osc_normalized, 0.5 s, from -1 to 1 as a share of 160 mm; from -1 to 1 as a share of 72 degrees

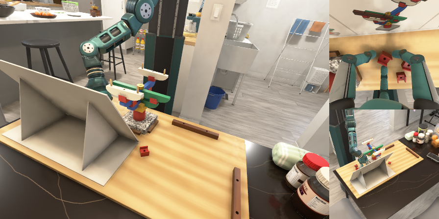R 366 -281 33, 0 0 -100, -87 -48 0, 44, tips 0 -31 153, 26 15 153, -26 15 152. Base. Camera 955 -104 444, -83 13 -54, 8 99 12

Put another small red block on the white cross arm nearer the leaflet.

[-0.001, 0.003, -0.025, 0.000, 0.000, 0.000, 0.42, 0.000, 0.009, 0.000, -0.008, -0.004, 0.000, 0.008, -0.003, 0.000, 0.000, 0.000, 0.000]
